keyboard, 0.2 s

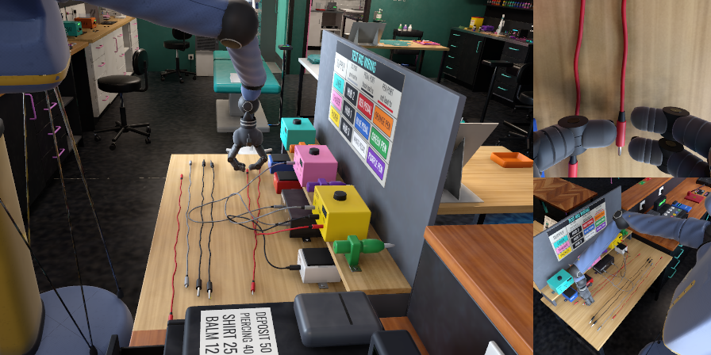R -44 682 1505, 0 100 0, -100 0 -4, 11, tips 0 -17 157, 15 17 159, -15 17 159. Base. Camera 1501, 2 43 90, 100 -5 0

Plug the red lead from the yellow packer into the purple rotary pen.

> f12 z5
